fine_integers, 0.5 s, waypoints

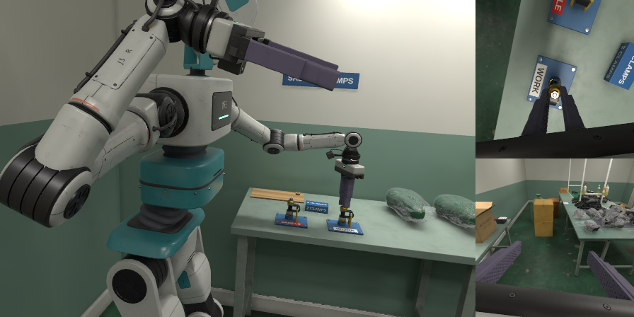R 398 -379 1303, 96 -1 -29, -4 -99 -11, 128. L 549 422 841, 0 0 -100, -46 89 0, 21. Base. Camera 376 -888 1285, -20 95 -22, 98 21 5
39784,-37947,130295,-24670,1573,-18301,12800,54890,42197,84069,-7455,30518,45,2113,0,0,0

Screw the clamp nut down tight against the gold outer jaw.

39793,-37944,130268,-24671,1571,-18298,12800,54875,42238,84101,-22013,22450,30,2113,-8,-2,-3
